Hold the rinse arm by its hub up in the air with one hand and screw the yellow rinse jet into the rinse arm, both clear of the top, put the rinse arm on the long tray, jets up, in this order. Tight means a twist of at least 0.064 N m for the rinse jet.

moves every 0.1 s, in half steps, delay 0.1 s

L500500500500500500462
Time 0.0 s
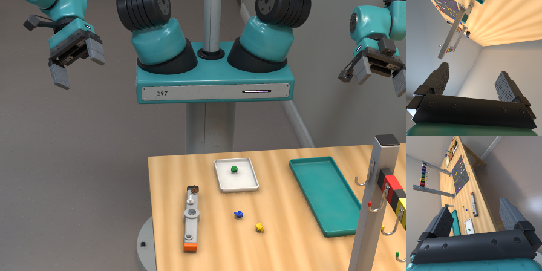C533 R435652543528547416422562509094 L601661552502534406592536515094

L492504493500504494500
L483508485503510488500
L470514476505518480500
L458518469508526471500
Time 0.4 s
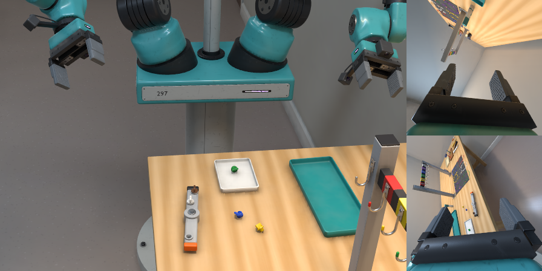C533 R435652543528547416422562509094 L599662550499536407595530510065

L450522464509530465500
L445524462507534460500
L441528460507536458500
L439528460507536458500
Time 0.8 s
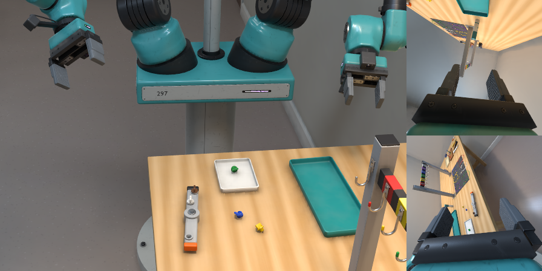C533 R435652543528547416422562509094 L587667542488543410599502488056

L439526462505538458500
L438528466503538458500
L440528468503536458500
L438528470501538456500
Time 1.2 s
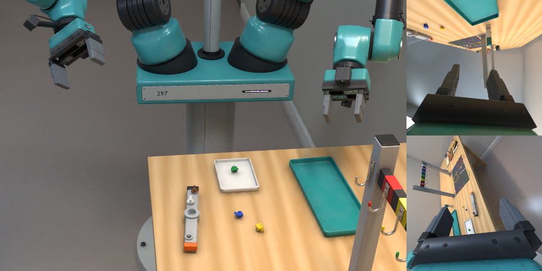C533 R435652543528547416422562509094 L574673534479551417588473461056

L440526472501538458500
L440526472501538458500
L442526472499538458500
L442526474497538458500
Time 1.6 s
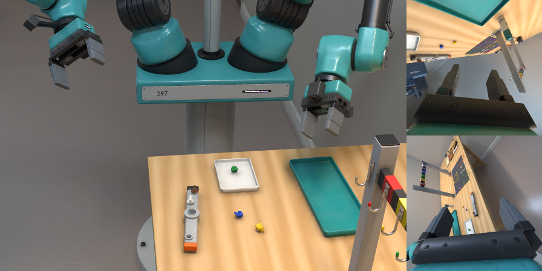C533 R435652543528547416422562509094 L561679527474559424560448439056

L440526476497538458500
L440526476497538458500
L441524478497538458500
L443522478497536458500
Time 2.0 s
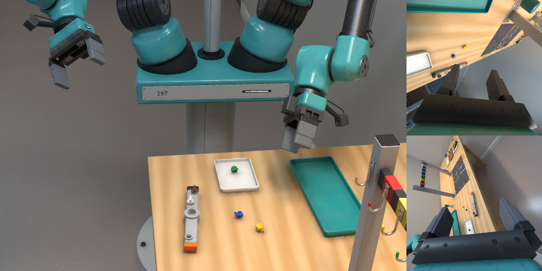C533 R435652543528547416422562509094 L548685522473566430522433429056

L443522480495536458500
L443524480495538460500
L443522480495538460500
L443522482495538458500
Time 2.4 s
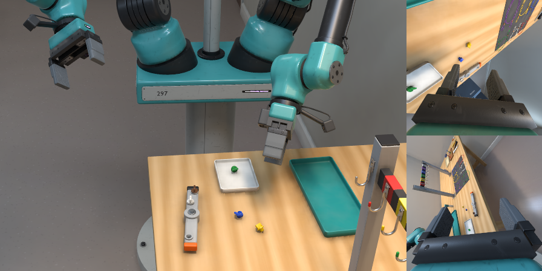C533 R435652543528547416422562509094 L536690517476572435480431431056

L441518482495536458500
L443518482495536458500
L443518484495538458500
L443518484493538457500
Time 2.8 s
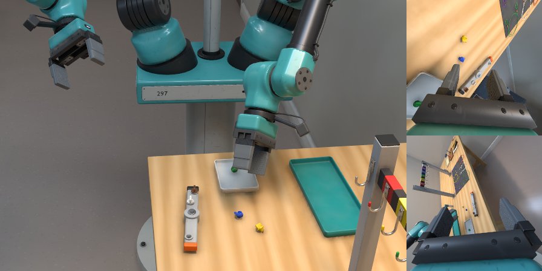C533 R435652543528547416422562509094 L523694514482576438441441445056

L443516484493536457500
L441514486493536457500
L441512488493536457500
L443512488493536457500
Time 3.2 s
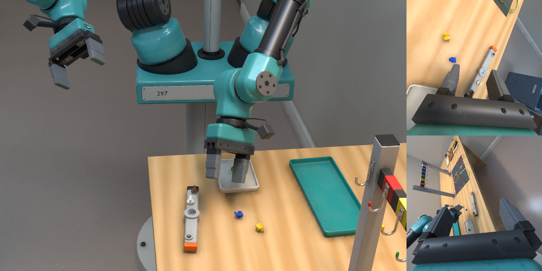C533 R435652543528547416422562509094 L509698510490578438410466472056

L447510488495532462500
L455508491496526468500
L462504495496520474500
L472502496495516480500
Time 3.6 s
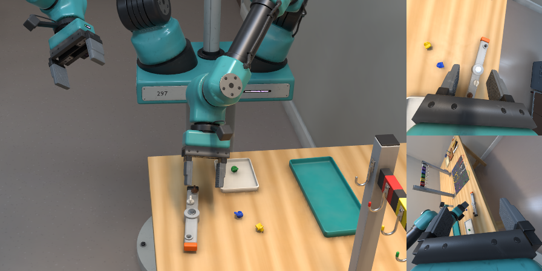C533 R435652543528547416422562509094 L500700508496578437401488491056

L478502496497512484500
L484502499499510488500
L490500499499506492500
hold
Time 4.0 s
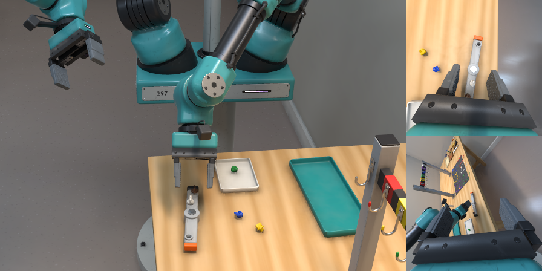C533 R435652543528547416422562509094 L496700508500577436400499500056

L498502500
hold
hold
L500500498
L499512488
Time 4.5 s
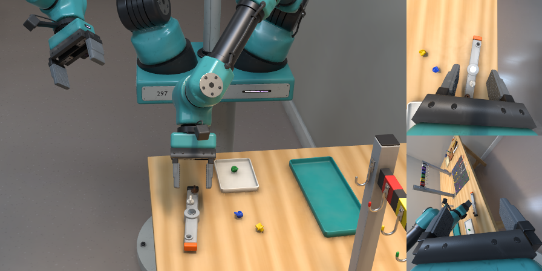C533 R435652543528547416422562509094 L495700508500576436400500500056

L500524478
L498536470
L498540466
L498542476500502500500
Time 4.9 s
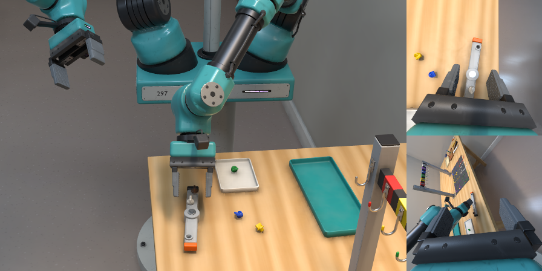C533 R435652543528547416422562509094 L495705503500577436400500500056

L499538486
L498532494
L500526498
L500518500
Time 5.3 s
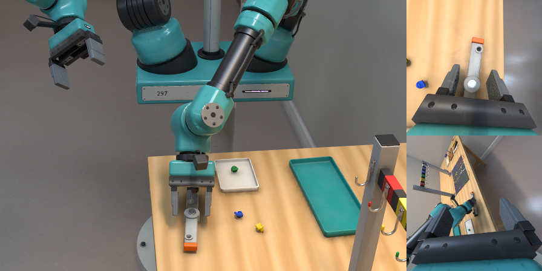C533 R435652543528547416422562509094 L495714500500577436400500501056

L500516500
L500508500
hold
hold
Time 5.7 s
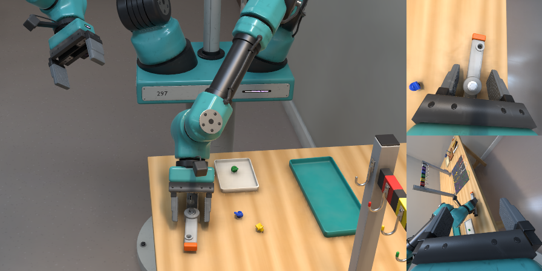C533 R435652543528547416422562509094 L495717500500577436400500501056

R500500500500500500460 L500500500500500500460
R500500500500500500460 L500500500500500500460
R500500500500500500460 L500500500500500500460
R500500500500500500460 L500500500500500500460
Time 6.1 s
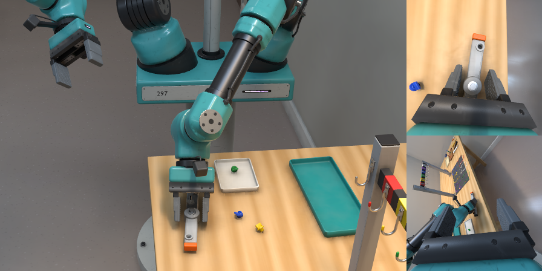C533 R435652543528547416422562509079 L495717500500577436400500501043

R500500500500500500460 L500500500500500500466
R500500500500500500460
R500500500500500500460
hold
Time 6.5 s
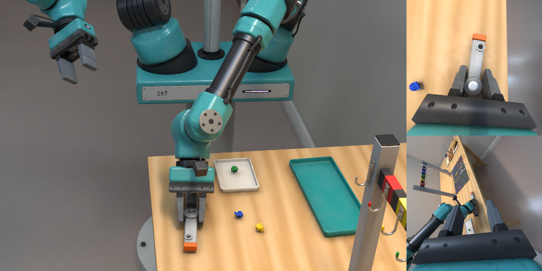C533 R435652543528547416422562509043 L495717500500577436400500501032

hold
hold
hold
hold
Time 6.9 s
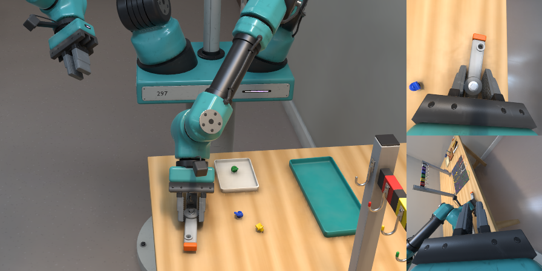C533 R435652543528547416422562509012 L495717500500577436400500501032

R504504494500496504500 L500490500
R513510485497490514500 L502474500
R524518472494482524500 L504452500
R535526462492474529500 L508434501
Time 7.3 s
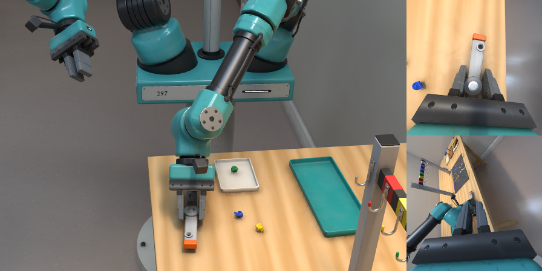C533 R436653541529548417419558505012 L495714500500576436400500501032

R545532457491468535500 L532430498
R550536451489464541500 L568444497502500502500
R556540450487462543500 L600460497
R558542452485462543500 L614470498502500500500
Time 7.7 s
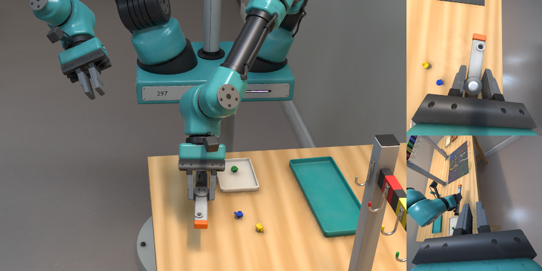C533 R445659532535551421408534482012 L503701499499577436400500501032

R561542454485462543500 L616474502
R563542456485462543500 L618476506
R565542457483460541500 L619476513
R565542461483460539500 L613478518
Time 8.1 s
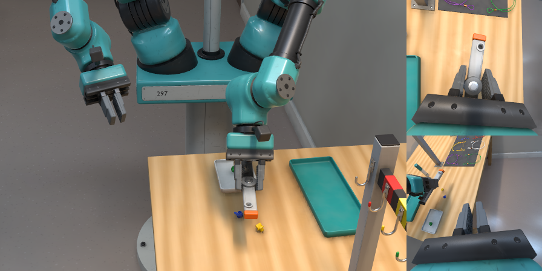C533 R458669522540554426412501453012 L528694500499577436400500501032

R569546463481460541500 L605478520
R571546465479462541500 L593480521
R573546467481462539500 L573484519498498500500
R576546469479460539500 L557488516
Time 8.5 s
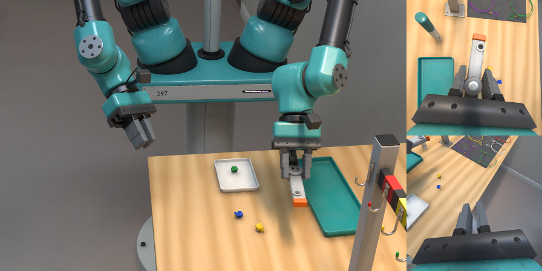C533 R473679513544557431434468432012 L550690504499577437400499501032

R574548471479460537500 L543492511
R574548473479460537500 L529494508
R580548478477460536500 L520496507
R580548480475460536500 L510498503
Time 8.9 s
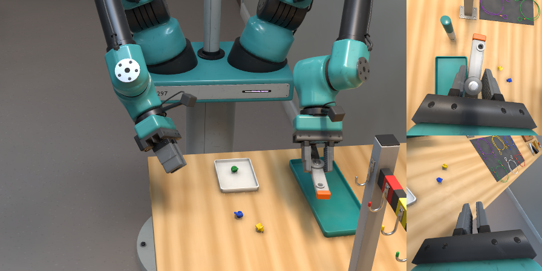C533 R489689507548560436470443424012 L560688507500577436400500500032

R579548484475458536500
R579550486477458534500
R579548490478462532500
R569540493480468529500
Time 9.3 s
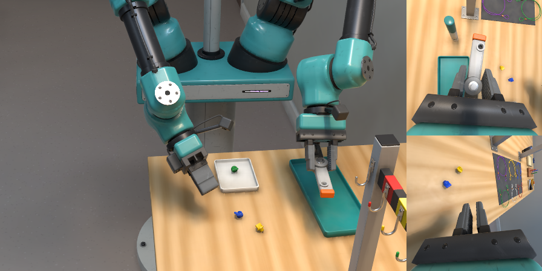C533 R507700503551562441511427433012 L562687507500577436400500500032

R556534496482472523500
R542528497487478517500
R530520498489484513500
R524512498491488509500
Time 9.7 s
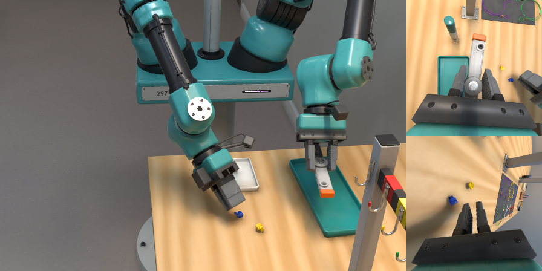C533 R519708502552564444537423448012 L561687507500577436400500500032

R514510499496492506500
hold
hold
hold
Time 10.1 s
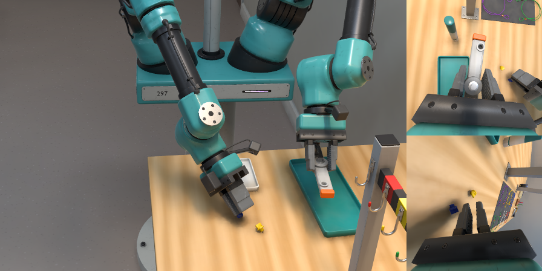C533 R523710502553564444545423454012 L562687507500577436400500500032

hold
hold
R510508499500502500500
R520516495
R523518494500502500500
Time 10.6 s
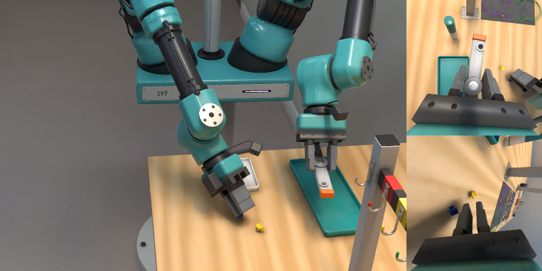C533 R524711502552564444544423453012 L562687507500577436400500500032

R520516495
R516512497500502500500
R512510497
R510508497500502500500
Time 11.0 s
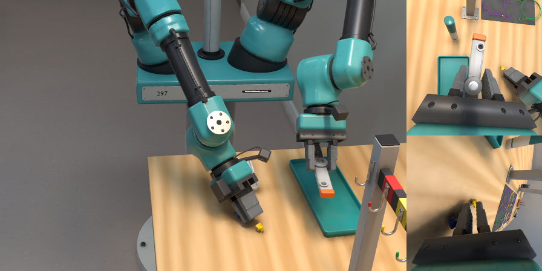C533 R529714501551564443543423453012 L562687507500577436400500500032

R508508499
hold
hold
hold
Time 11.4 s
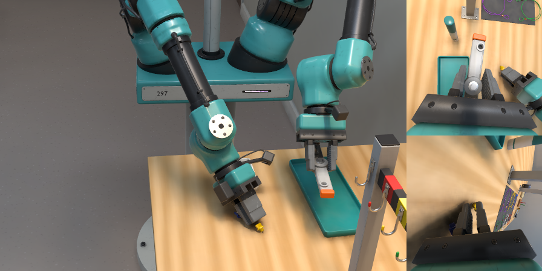C533 R530715500551564443543423452012 L562687507500577436400500500032

hold
R500500498
R500502496
R502504496
R500504496
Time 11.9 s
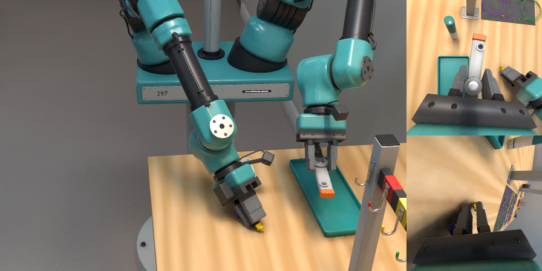C533 R530716500551564443543423452012 L562687507500577436400500500032

R500504494
R500504494
R502504496
R500504496
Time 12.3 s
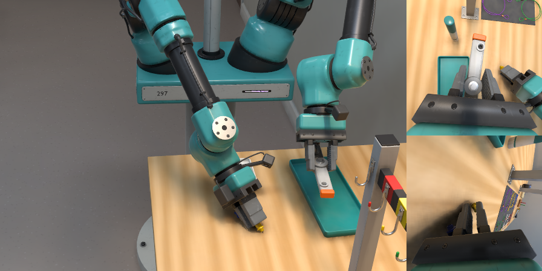C533 R530716499551564443543423452012 L562687507500577436400500500032

R500504494
R500500500
hold
hold
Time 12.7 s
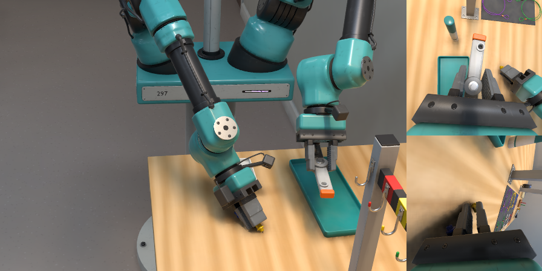C533 R530717499551564443543423452012 L562687507500577436400500500032

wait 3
R502500498
R504500496
R504500494
R504498494
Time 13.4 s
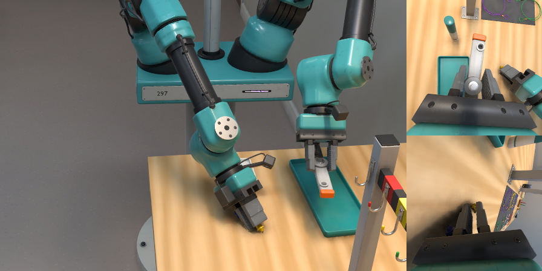C533 R530717498551564443543423452012 L562687507500577436400500500032

R504498496
R504500496
hold
hold
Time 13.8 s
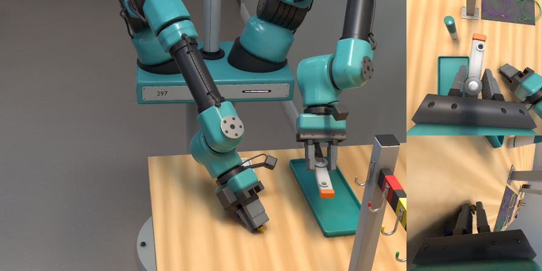C533 R531717497551564443543423452012 L562687507500577436400500500032

hold
hold
R500498498500500500488
hold
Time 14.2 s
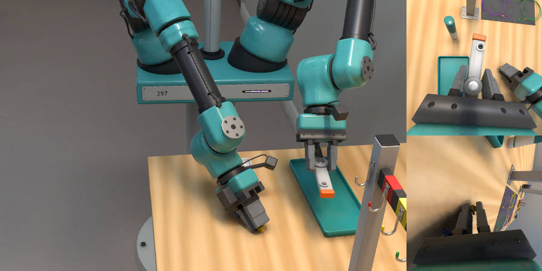C533 R531717497551564443543423452012 L562687507500577436400500500032

R500500500
hold
R498494502
R496478506
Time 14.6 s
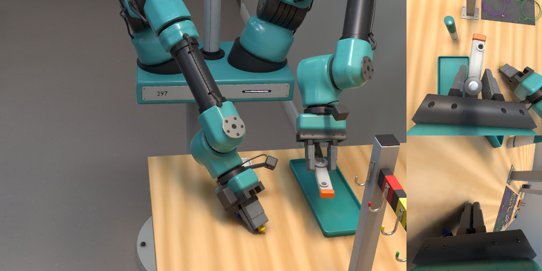C533 R531716497551564443543423452003 L562687507500577436400500500032

R493456508
R489440507500502500500
R485428489494512500500
R479428454484526499500
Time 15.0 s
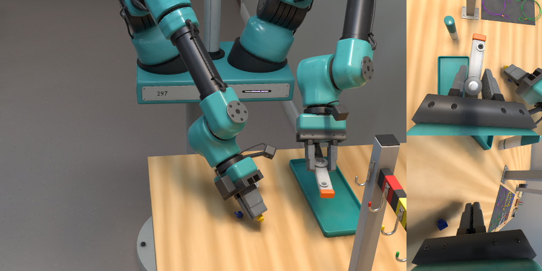C533 R530708498551564443543423452003 L562687507500577436400500500032

R473436428478540498500 L491502507
R464448417478550500500 L476506520500504500500
R458460419484554505500 L457510537500506498500
R451468430491554507500 L442516554500508498500
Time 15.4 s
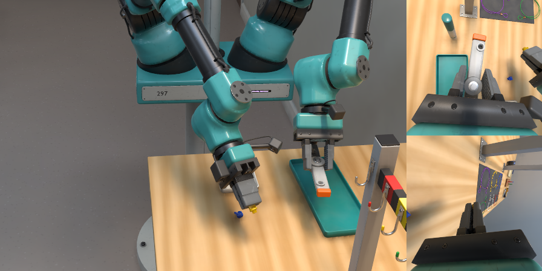C533 R524694485533555423529417453003 L559688509499577436400500501032

R446474446497554508500 L429516569500512498500
R447480460506556506500 L422516581502516500500
R451490478516554505500 L423516567502516500500
R460496495524548504500 L432514531502514500500
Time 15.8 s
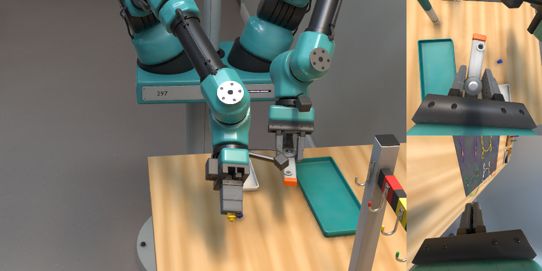C533 R513689473496554416513417446003 L545691523494577436400500510032

R471500508534544500500 L448510496500510500500
R486502521542536497500 L472504470
R500502532547528491500 L489500461
R513498539549520485500 L496498466
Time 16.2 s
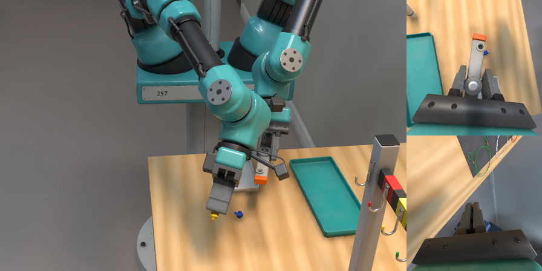C533 R506688474471572437493433427003 L534693524489577437401501517032

R527494542549512481500 L498498476500502502500
R539486547552504478500
R545478549550498473500
R550470552546490469500
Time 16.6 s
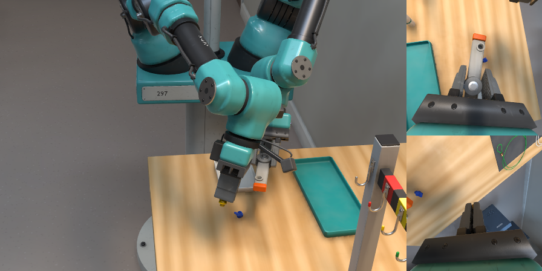C533 R512686483477593471478466409003 L533693519488577437402500518032

R548472554538488469500
R538482557526490478500
R525494550515494487500
R513500539
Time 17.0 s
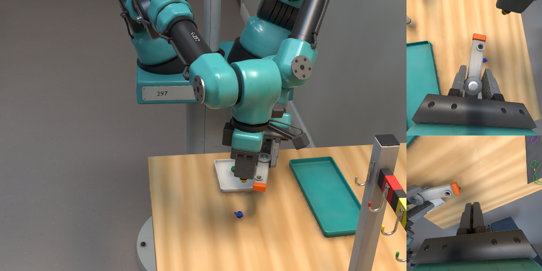C533 R521681495497600497481496402003 L533693519488577437402500518032

R504506528502500498500
R502504522
R501504516
R501502512
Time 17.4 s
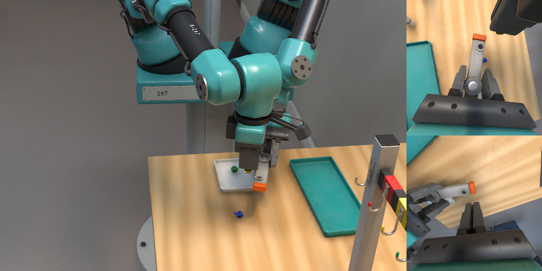C533 R523681502500600500483500402003 L533693519488577437402500518032

R499502508
R500500504
hold
hold
